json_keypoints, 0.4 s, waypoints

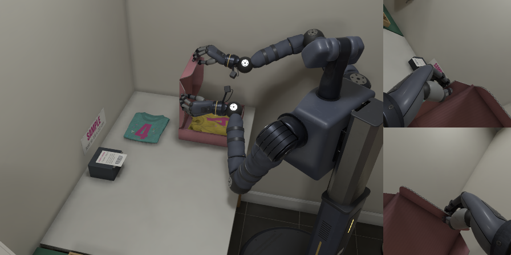R 706 0 353, 73 46 -50, 41 27 87, 0, tips 14 41 124, 20 54 125, 4 55 124, -13 55 121, -28 54 110. L 613 148 275, 100 -1 0, -1 -100 -1, 0, tips 15 -41 124, 21 -55 126, 4 -55 125, -13 -56 122, -27 -54 109. Base. Camera -474 1068 1264, 58 -51 -63, -66 -75 0
{"right": {"points": [617.8, -55.7, 412.6, 701.8, -2.8, 344.4, 710.1, 2.6, 361.7], "thumb": [14.2, 40.9, 124.0], "index": [20.4, 54.0, 124.8], "middle": [4.0, 55.0, 124.2], "ring": [-12.6, 55.0, 121.1], "little": [-27.9, 53.5, 109.7]}, "left": {"points": [492.7, 149.0, 275.1, 612.6, 137.6, 274.9, 612.9, 157.6, 275.1], "thumb": [15.1, -41.4, 123.8], "index": [20.9, -54.7, 125.5], "middle": [4.1, -55.3, 125.4], "ring": [-12.8, -56.0, 122.4], "little": [-27.5, -53.8, 109.3]}, "base": [0.0, 0.0, 0.000]}

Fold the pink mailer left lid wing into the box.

{"right": {"points": [616.0, -52.4, 411.7, 699.4, 1.1, 343.3, 707.8, 6.5, 360.7], "thumb": [19.1, 54.9, 119.0], "index": [19.9, 46.6, 122.0], "middle": [4.0, 51.9, 122.9], "ring": [-11.9, 52.3, 120.6], "little": [-26.4, 52.0, 109.1]}, "left": {"points": [493.4, 142.3, 275.4, 613.0, 125.3, 276.1, 613.8, 152.2, 276.1], "thumb": [14.8, -36.8, 123.9], "index": [21.0, -59.7, 125.2], "middle": [4.0, -60.1, 125.2], "ring": [-13.0, -61.8, 122.4], "little": [-27.8, -58.2, 109.4]}, "base": [0.1, 0.0, 0.000]}
